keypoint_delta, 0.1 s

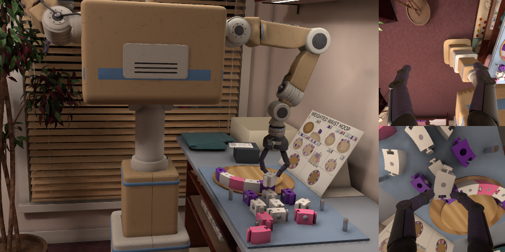R 329 514 1443, 0 100 1, -88 -1 47, 27, tips 0 -22 145, 0 22 146. L -455 101 1563, 0 100 0, 98 0 21, 126, tips 0 75 146, 0 -74 147. Base. Camera 1390, 1 23 97, 100 -4 0

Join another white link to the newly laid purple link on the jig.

R532499550483501499517501496t500531484i500454472 L500500500500500501500500501 B500500500
